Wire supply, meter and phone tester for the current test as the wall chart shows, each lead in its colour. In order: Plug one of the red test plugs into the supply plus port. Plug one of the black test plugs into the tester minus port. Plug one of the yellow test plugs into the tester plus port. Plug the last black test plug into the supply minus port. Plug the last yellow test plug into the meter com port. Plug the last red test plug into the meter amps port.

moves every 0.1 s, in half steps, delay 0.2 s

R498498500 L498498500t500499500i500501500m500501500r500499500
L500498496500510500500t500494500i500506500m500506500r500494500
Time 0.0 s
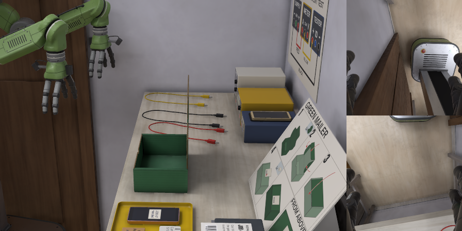C522 R409646631500600500525500597126t518426647i518574647m482574647r482426647e335603622 L431646726500600500475500403126t518574647i518426647m482426647r482574647e358603717

L506498490500524500500t500488500i500512500m500512500r500488500
L512498482500540500500t500489500i500512500m500512500r500488500
L516498476500554502500t500491500i500511500m500511500r500489500
L518500472502562502500t500494500i500511500m500511500r500489500e520498498
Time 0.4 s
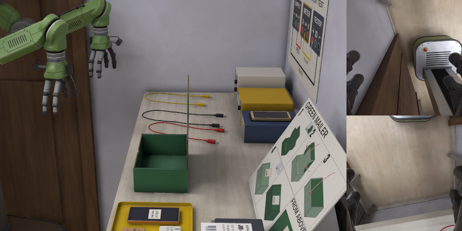C522 R409645632500600500525500597126t518426647i518574647m482574647r482426647e335603622 L433645725500600500463500407113t518565647i518435647m482435647r482565647e358603717

L518498472502564500500t500495500i500511500m500511500r500489500e518494498
L518498472500566500500t500495500i500511500m500511500r500489500e518498496
L518498472500566500500t500493500i500511500m500511500r500489500e520498496
L518498472502564500500t500492500i500511500m500511500r500489500e520498496
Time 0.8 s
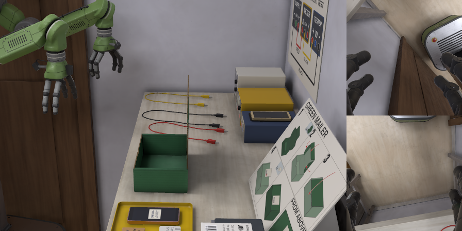C522 R409646632500600500525500597126t518426647i518574647m482574647r482426647e335603622 L437645719499600502425500434091t518556647i518449647m482449647r482551647e363603717

L518498472502564500500t500491500i500512500m500512500r500488500
L518500472502564500500t500491500i500512500m500512500r500488500
R498500500 L518500472502564500500t500491500i500511500m500511500r500489500
L518498472502564500500t500492500i500505500m500505500r500495500e520502494
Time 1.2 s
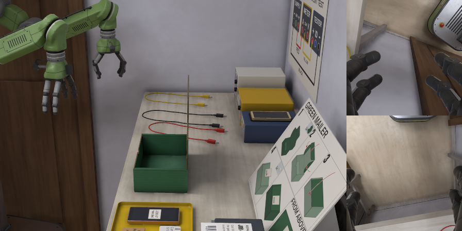C522 R409646632500600500525500597126t518426647i518574647m482574647r482426647e335603622 L441645713499600504403500478068t518546647i518462647m482462647r482538647e367603716

L518500472502566500500t500489500i500504500m500504500r500496500e518502492
L518502472502566498500t500496500i500507499m500507499r500493499
L518502474500564498500t500486497i500523493m500523493r500477493
L518500472500564498500t500496500i500499500m500499500r500501500
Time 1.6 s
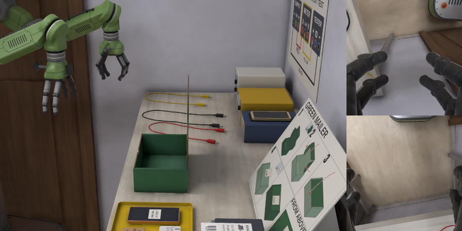C522 R409646632500600500525500597126t518426647i518574647m482574647r482426647e335603622 L446646707501600506404499527048t518534647i518470647m482470647r482530647e371604714

L518502472502564498500i500493501m500493501r500507501
L518502474502564498500t500502501i500488503m500488503r500512503
L518504474502566498500
L518506474500566498500
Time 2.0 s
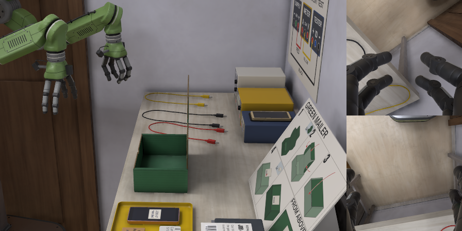C522 R409646632500600500525500597126t518426647i518574647m482574647r482426647e335603622 L450647701505600505427500569039t518529647i518474646m482474646r482526646e375607713

L518506472500564498500
L516508474500564498500
L516512474500564496500
L516516476500562496500
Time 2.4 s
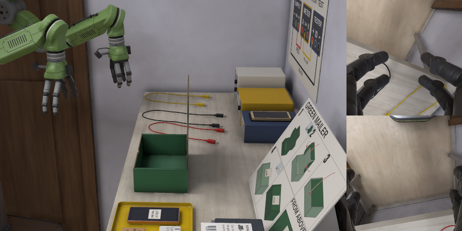C522 R409646632500600500525500597126t518426647i518574647m482574647r482426647e335603622 L455648695507600503469500595042t518529647i518471647m482471647r482529647e378609711

L516520478500558498500
L512520482500548498500
L508520488500536498500
L504514494500522498500
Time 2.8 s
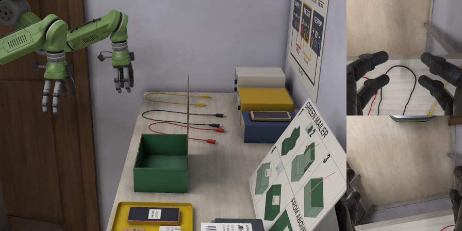C522 R409646632500600500525500597126t518426647i518574647m482574647r482426647e335603622 L459652690509600499513500599042t518529647i518471647m482471647r482529647e381611709

Re502498500 Le502512500
hold
hold
hold
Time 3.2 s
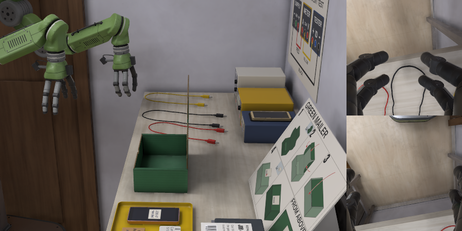C522 R409646632500600500525500597126t518426647i518574647m482574647r482426647e335603622 L460655689510600498527500596042t518529647i518471647m482471647r482529647e382613709

hold
hold
L496498500
hold
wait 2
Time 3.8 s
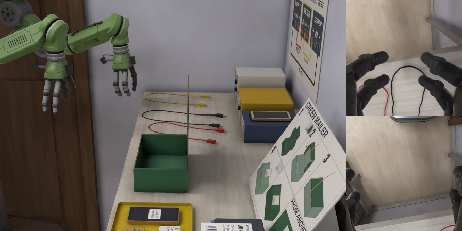C522 R409646632500600500525500597126t518426647i518574647m482574647r482426647e335603622 L460655689510600498526500596042t518529647i518471647m482471647r482529647e382614709

B502500500
B508499500
B516498500
B524496500
B532495500
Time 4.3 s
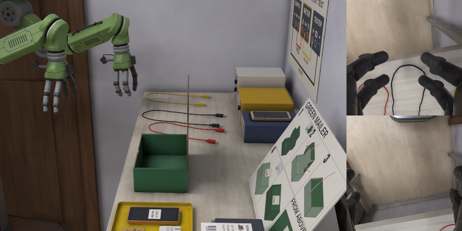C522 R410645631500600500525500597126t518426647i518574647m482574647r482426647e336603622 L461654688510599498526500596042t518529647i518471647m482471647r482529647e383614709

B538495500
B544494501
B549493501
B552492500
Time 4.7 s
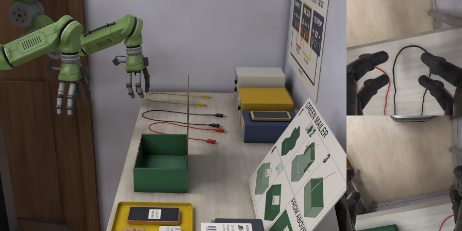C522 R427646624500600500525500597126t518426647i518574647m482574647r482426647e353603615 L477655681510599498526500596042t518529647i518471647m482471647r482529647e400614702

B554492500
B557492500
B557492501
B556493501
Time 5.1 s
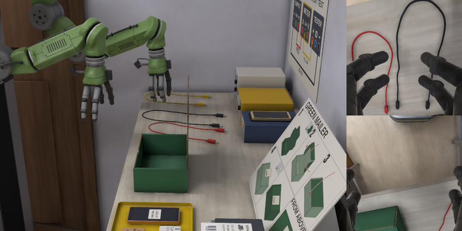C522 R446646616500600500525500597126t518426647i518574647m482574647r482426647e369603608 L497655673510600498526500597042t518529647i518471647m482471647r482529647e416614695

B554493500
B551493500
B547493500
B542494500
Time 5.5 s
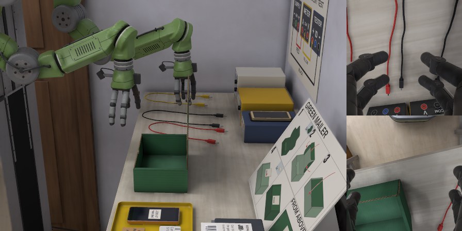C522 R469646607500600500525500597126t518426647i518574647m482574647r482426647e392603599 L520655664510600498526500597042t518529647i518471647m482471647r482529647e439614686

B535495500
B528496501
B521497500
B513498500
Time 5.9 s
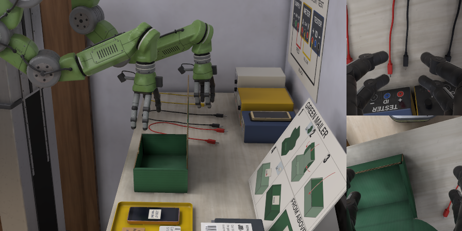C522 R485646600500600500525500597126t518426647i518574647m482574647r482426647e409603591 L536655658509600498526500597042t518529647i518471647m482471647r482529647e456614679

hold
hold
hold
hold
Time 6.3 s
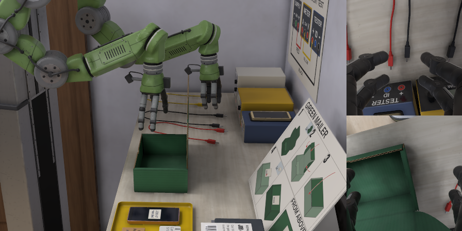C522 R489646599500600500524500597126t518426647i518574647m482574647r482426647e415603589 L540655656509600498526500597042t518529647i518471647m482471647r482529647e461614676

hold
hold
L500512490500500504500
L496524480502502506500
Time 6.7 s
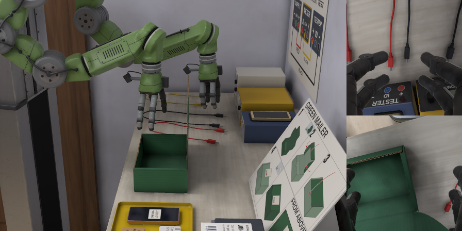C522 R489646599500600500524500597126t518426647i518574647m482574647r482426647e415603589 L539655656510600498526500597042t518529647i518471647m482471647r482529647e462614676

L496532474502502508500
L496536470502502508500
L496532474502502508500
L498522480502502506500
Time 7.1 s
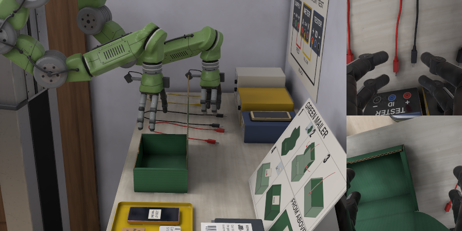C522 R489646599500600500524500597126t518426647i518574647m482574647r482426647e415603589 L539661652504600499527500596042t518529647i518471647m482471647r482529647e464614675

L500512488
hold
hold
L496496502
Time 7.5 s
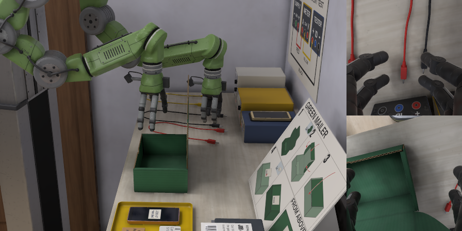C522 R489646599500600500524500597126t518426647i518574647m482574647r482426647e415603589 L539665648500600500528500596042t518529647i518471647m482471647r482529647e466613673

L498498502t500497500i500503500m500503500r500497500
L504510500500500502500t500495500i500505500m500505500r500495500
L508522498500502504500t500495500i500505500m500505500r500495500
L512530496502502504500t500495500i500505500m500505500r500495500
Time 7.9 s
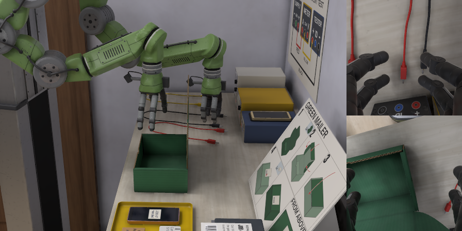C522 R489646599500600500524500597126t518426647i518574647m482574647r482426647e415603589 L539666648500600500528500596037t518526647i518473647m482473647r482527647e467613673

L512536496502502504500t500499500i500502500m500502500r500498500
L510534498t500492498i500512497m500512497r500488497
L506530498t500498500i500502500m500502500r500498500
L502524500t500494499i500508498m500508498r500492498
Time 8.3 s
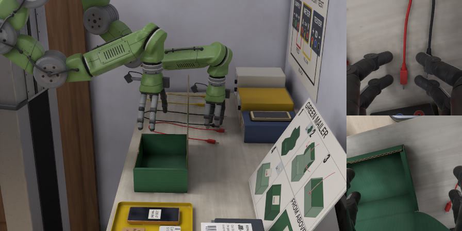C522 R489646599500600500524500597126t518426647i518574647m482574647r482426647e415603589 L542673647497600501529500596029t518522647i518477647m482477647r482523647e470613671

L500516500t500502501i500497501m500497501r500503501
Lm500497501
L496510500m500495502r500505502
Lt500503501i500497501m500494502r500506502
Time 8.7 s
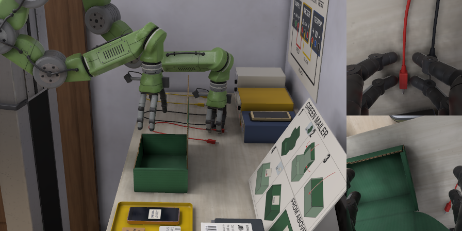C522 R489646599500600500524500597126t518426647i518574647m482574647r482426647e415603589 L543676647498600501529500596019t518518646i518483646m482483645r482517645e471613671

Lt500504501
L496508502t500500501i500500501m500498502r500502502
L492504502t500497501i500503501m500501502r500499502
L490500504m500502502r500498502
L490500504t500495500i500505500m500503501r500496501
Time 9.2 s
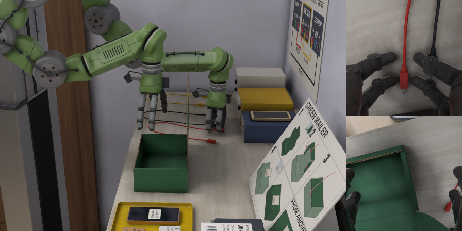C522 R489646599500600500524500597126t518426647i518574647m482574647r482426647e415603589 L543676647498600501529500596021t518519646i518482646m482483646r482517646e471613671

Lt500494500i500505500m500505500r500495500
Lt500495500i500505500m500506500r500494500
Lt500495500i500505500m500505500r500494500
Lt500495500i500505500m500500499r500499500
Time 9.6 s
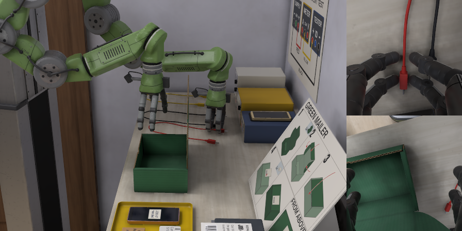C522 R489646599500600500524500597126t518426647i518574647m482574647r482426647e415603589 L542676647498600501529500596009t518512647i518487647m482486647r482513647e470613671

Lt500495500i500505500m500500499r500500499
Lt500496500i500505500
Lt500494497i500509496m500512496r500488496
Lt500482489i500526484m500529485r500470485
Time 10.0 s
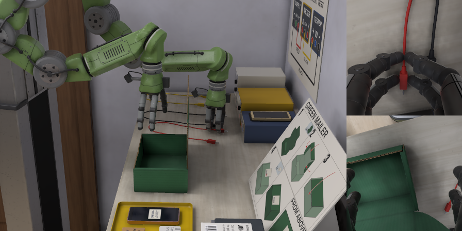C522 R489646599500600500524500597126t518426647i518574647m482574647r482426647e415603589 L542676647498600501529500596000t518507647i518492647m482486647r482513647e470613671

Lt500472480i500539470m500542472r500457471
Lt500470479i500541467m500544468r500456467
hold
Lt500473481r500457468
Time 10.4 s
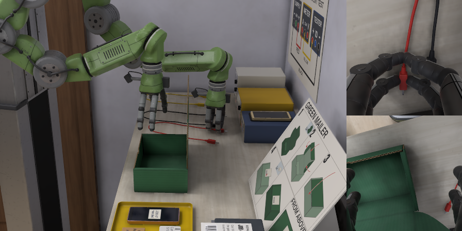C522 R489646599500600500524500597126t518426647i518574647m482574647r482426647e415603589 L542676647497600501529500596000t518503644i518495645m482489646r482510646e470613671

hold
hold
hold
hold
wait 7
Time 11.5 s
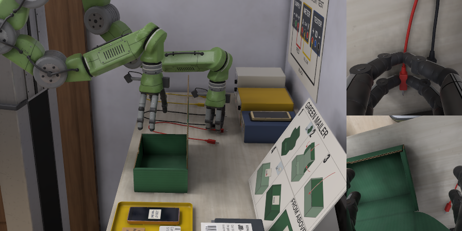C522 R489646599500600500524500597126t518426647i518574647m482574647r482426647e415603589 L542676647497600501529500596000t518503645i518494646m482489646r482510646e470613671

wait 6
L498480512500498500500
L500458526
L504440544500494500500
L506434562500492500500
L508444580500490500500
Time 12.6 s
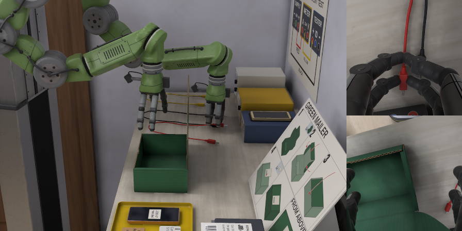C522 R489646599500600500524500597126t518426647i518574647m482574647r482426647e415603589 L542670651498600501528500596000t518503644i518494646m482489646r482510646e470613673

L507458592500490500500
L509474598500490500500
L511488600500490500500
L509500600502488500500
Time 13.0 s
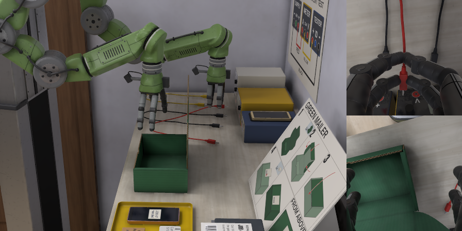C522 R489646599500600500524500597126t518426647i518574647m482574647r482426647e415603589 L544660669498600500521500598000t518503644i518494646m482489646r482510646e470611678

L509506600502488500500
L511516600502488498500
L511526596502490498500
L512534582502490498500
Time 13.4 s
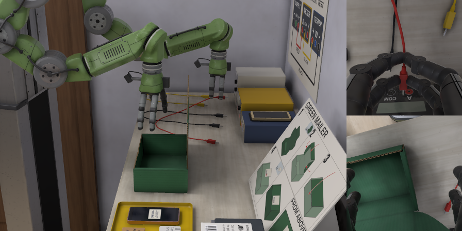C522 R489646599500600500524500597126t518426647i518574647m482574647r482426647e415603589 L547660691498600500512501599000t518503644i518494646m482489646r482510646e472610685

L512540566502492498500
L512538546502494498500
L510530526502496498500
L506516510
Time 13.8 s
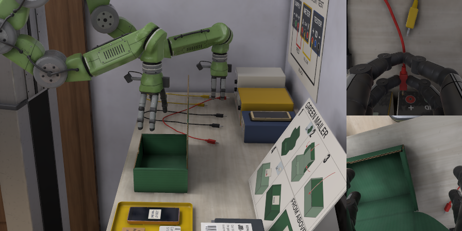C522 R489646599500600500524500597126t518426647i518574647m482574647r482426647e415603589 L550669708498600500506501600000t518503644i518494646m482489646r482510646e475610692

hold
L498498498
hold
hold
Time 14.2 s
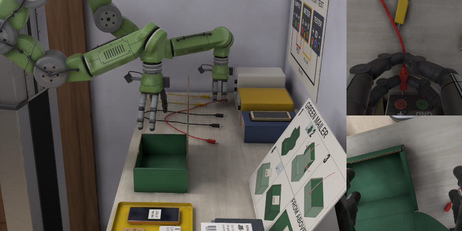C522 R489646599500600500524500597126t518426647i518574647m482574647r482426647e415603589 L552672710498600500504500600000t518503644i518494646m482489646r482510646e477610694

hold
L498498498
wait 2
L502496494500498500500
L508496492
L516498494
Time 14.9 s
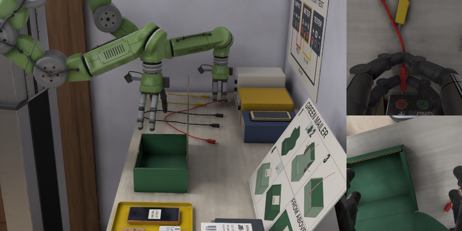C522 R489646599500600500524500597126t518426647i518574647m482574647r482426647e415603589 L551672710499600500504500600000t518503644i518494646m482489646r482510646e477610694

L520498496
L518498498
L512498500
L510496498
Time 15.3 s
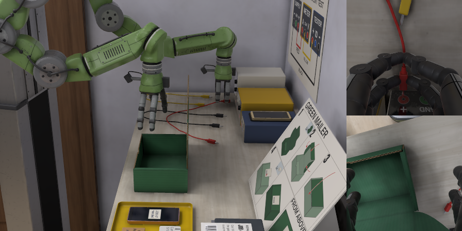C522 R489646599500600500524500597126t518426647i518574647m482574647r482426647e415603589 L555672709498600500503500600000t518503644i518494646m482489646r482510646e480608694

L510494498
L506496498
hold
hold
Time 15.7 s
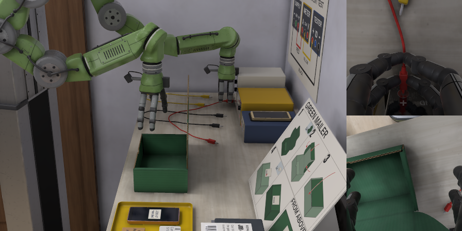C522 R489646599500600500524500597126t518426647i518574647m482574647r482426647e415603589 L557672709498600500504500600000t518503644i518494646m482489646r482510646e483607694

L508494498
L514494496
L516494496
L516494496
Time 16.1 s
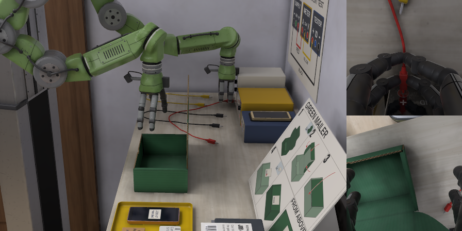C522 R489646599500600500524500597126t518426647i518574647m482574647r482426647e415603589 L558672709498600500504500600000t518503644i518494646m482489646r482510646e484606694

L520492496
L522492496
hold
hold
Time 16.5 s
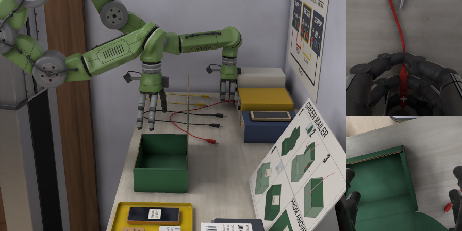C522 R489645599500600500524500597126t518426647i518574647m482574647r482426647e415603589 L560671709498600500503500600000t519503644i518494646m482489646r482510646e486604694

hold
L506494498
L500494498
L496496498
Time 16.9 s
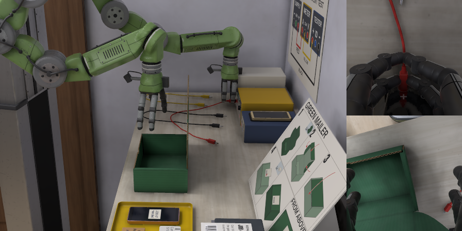C522 R489645599500600500524500597126t518426647i518574647m482574647r482426647e415603589 L560672709498600500503500600000t519503644i518494646m482489646r482510646e487604694

L492496498
L492496498
hold
Lm500543469
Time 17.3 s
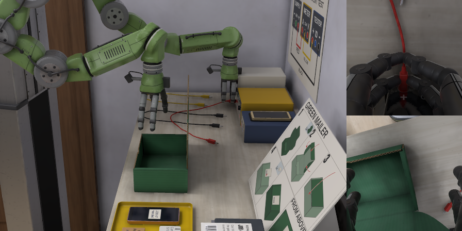C522 R489646599500600500525500597126t518426647i518574647m482574647r482426647e415603589 L560672709498600500503500600000t518503644i518494646m482489646r482510646e485605694

hold
L496496498
hold
hold
hold
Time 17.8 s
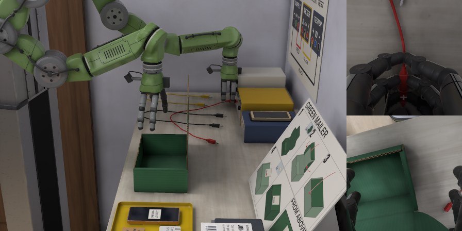C522 R489646599500600500524500597126t518426647i518574647m482574647r482426647e415603589 L560672709498600500503500600000t518503644i518494646m482489646r482510646e485605694

Lt500473481
L494496500t500481487i500532477m500535477r500465477
L492496500t500502497i500507493m500511493r500490493
Lt500522502i500482500m500487500r500514500
Lt500524503i500475502m500481501r500519501
Li500475503m500479501r500521501
Li500487502m500489501r500511501
